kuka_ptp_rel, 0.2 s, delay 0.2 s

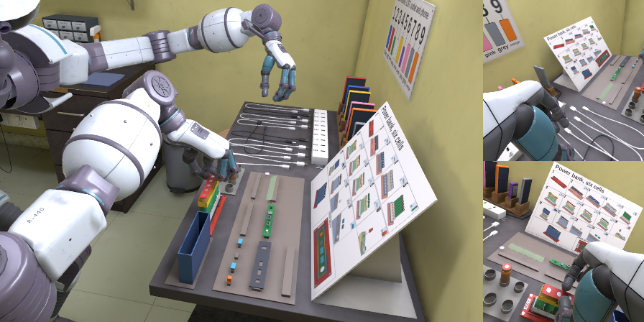R joints 116 34 -72 126 50 -99 90, 669 13 91, 4 12 -99, 100 -9 3, 3, tips 23 41 134, 27 72 136, 9 55 78. L joints 114 70 -59 87 109 -77 -10, 757 444 170, -17 -25 -95, -84 54 1, 30, tips 21 -33 153, 30 -84 155, 6 -83 154. Torso joints 274. Base. Camera 855 -712 578, -14 86 -50, 98 18 4

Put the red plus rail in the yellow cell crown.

R: PTP_REL {A1 -0.11, A2 -0.11, A3 0.12, A4 -0.25, A5 0.26, A6 -0.16, A7 0.30}
R: GRIP(0.1)
L: GRIP(30.4)
